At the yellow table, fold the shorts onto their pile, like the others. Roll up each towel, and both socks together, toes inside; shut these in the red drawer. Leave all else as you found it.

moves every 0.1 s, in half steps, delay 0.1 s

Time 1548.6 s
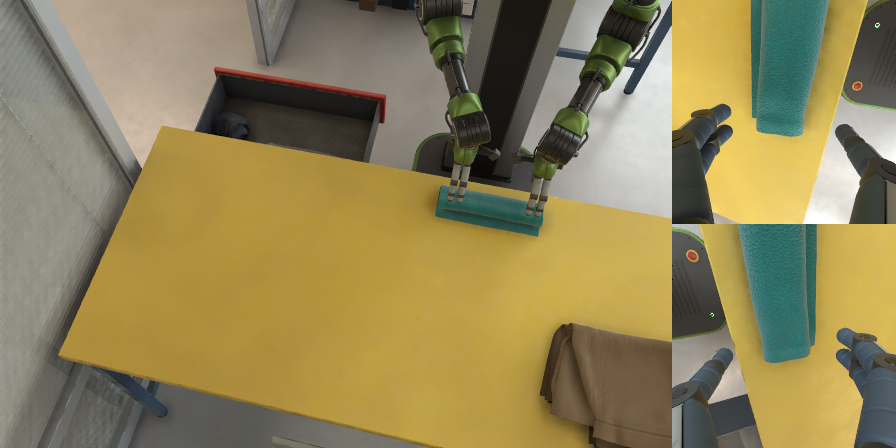C562 R569865472494597475478475406107t500437646i512561647m488562647e553787551 L617865461494597475522526594108t500563646i512439647m488439647e660787529

R494530480514500496500 L493528478514500496500
R497532488511500498500 L496530486511500498500
R499530494506500499500 L497530492508500497500
R499530498504500500500 L499530498
R500528500 L500528500503500501500
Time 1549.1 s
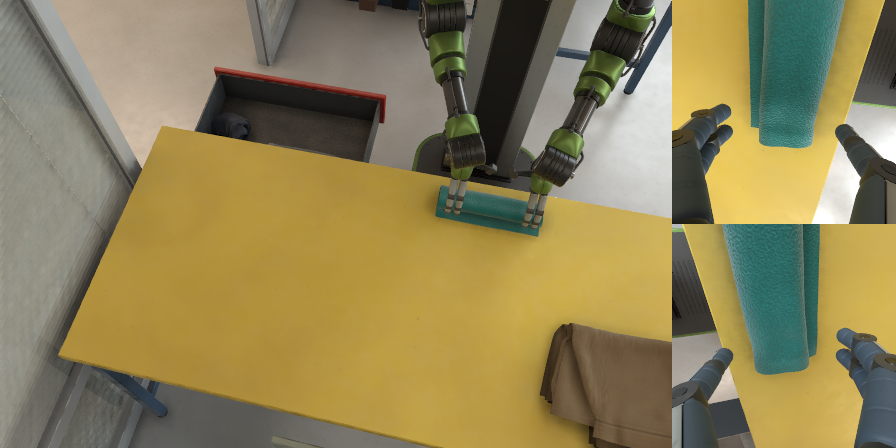C562 R568872467496599485478485404107t500437646i512561647m488562647e555786540 L616872456497599485523515596108t500563646i512439647m488439647e654786518

R500526500 L501526502503500501500
R501522502502500499500 L500524500
R500518500 L500518500
R500512500 L501514502
R499508503 L501508502
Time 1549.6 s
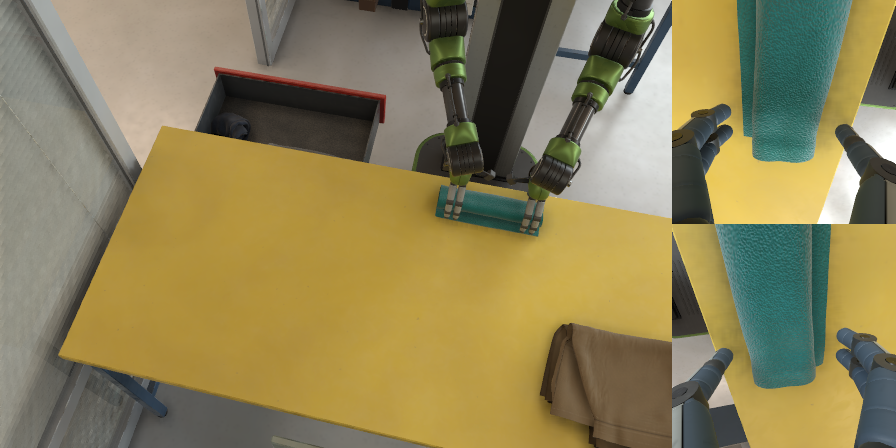C562 R568877467497599486478486404107t500437646i512561647m488562647e555786537 L616877456497599487523514596108t500563646i512439647m488439647e653786516

hold
hold
hold
hold
R500500500t500503500i500497500m500496500 L499500503502500499500t500496500i500503500m500504500
R500500500503500501500t500511500i500489500m500488500 L498500501503500498500t500488500i500511500m500512500
